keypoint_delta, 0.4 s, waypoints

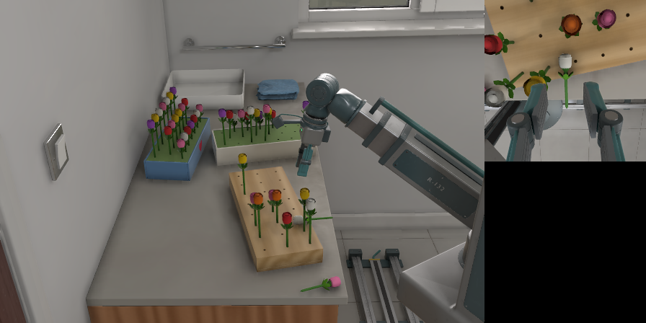R 139 743 1272, -20 98 1, 0 -1 100, 34. Base. Camera 983, -2 49 87, 100 3 0

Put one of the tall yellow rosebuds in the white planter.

R509514467500499498499500498
